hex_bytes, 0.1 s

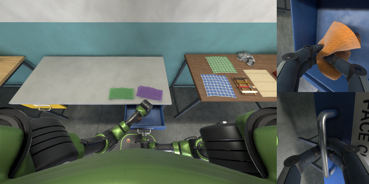R 53 978 107, 0 64 77, 0 -77 64, 0, tips 0 -1 143, 12 0 144, -12 0 144. L -9 878 255, -57 82 0, 82 57 0, 0, tips 0 9 143, 12 -9 147, -12 -9 146. Base. Head 0 60. Camera 1657, 0 87 50, 100 0 0

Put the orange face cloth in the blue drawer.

800800800800800800FFF8008008008008008008008008007FB86E7E580A80980BFF8800800800800800800800800800800800800800800
